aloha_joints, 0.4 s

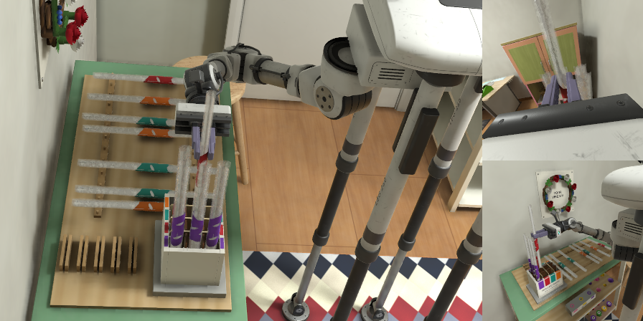R joints 58 66 -73 137 -65 32 -27, 566 255 373, 0 100 0, 100 0 0, 15. Torso joints 643. Base. Camera 688 1304 1366, -13 -71 -69, -99 6 13
[1.014, 1.151, -1.282, 2.393, -1.134, 0.563, -0.463, 0.14, 0.643, 0.000, 0.000, 0.000]

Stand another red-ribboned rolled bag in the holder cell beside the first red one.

[1.024, 1.124, -1.309, 2.395, -1.141, 0.567, -0.489, 0.11, 0.643, 0.000, 0.000, 0.000]
